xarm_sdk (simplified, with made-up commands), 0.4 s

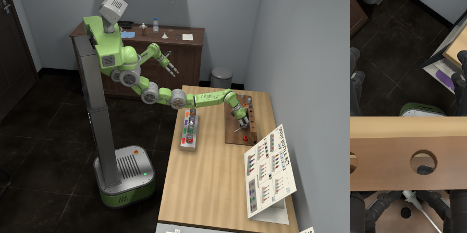R 756 -475 37, 53 -30 -79, -49 -87 0, 23, tips 18 -19 147, 18 19 146, -18 19 147, -18 -19 147. L 499 217 104, 58 9 -81, 15 -99 0, 126, tips 18 74 147, 18 -74 147, -18 -74 147, -18 74 147. Base. Camera -229 -1553 1254, 31 70 -65, 92 -39 2
right.set_servo_cartesian([756.0, -475.2, 37.3, -180.0, -37.4, -29.3])
right.set_gripper_position(152)
right.move_thumb(18.4, -19.1, 146.9)
right.move_index(18.4, 19.4, 146.4)
right.move_middle(-18.4, 19.1, 146.5)
right.move_ring(-18.4, -18.9, 146.6)
left.set_servo_cartesian([498.5, 217.1, 104.0, -179.7, -35.8, 8.5])
left.set_gripper_position(850)
left.move_thumb(18.4, 74.0, 146.6)
left.move_index(18.4, -74.0, 146.6)
left.move_middle(-18.4, -74.0, 146.6)
left.move_ring(-18.4, 74.0, 146.6)
base.move(0.0, 0.0, 0.0)

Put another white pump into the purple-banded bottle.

right.set_servo_cartesian([755.9, -475.0, 37.7, -179.9, -37.5, -29.4])
right.set_gripper_position(75)
right.move_thumb(18.4, -13.2, 146.9)
right.move_index(18.4, 14.4, 146.4)
right.move_middle(-18.4, 14.1, 146.5)
right.move_ring(-18.4, -13.9, 146.5)
left.set_servo_cartesian([498.5, 217.2, 104.0, -179.8, -35.9, 8.5])
left.move_index(18.4, -74.1, 146.5)
left.move_middle(-18.4, -74.1, 146.5)
left.move_ring(-18.4, 74.1, 146.5)
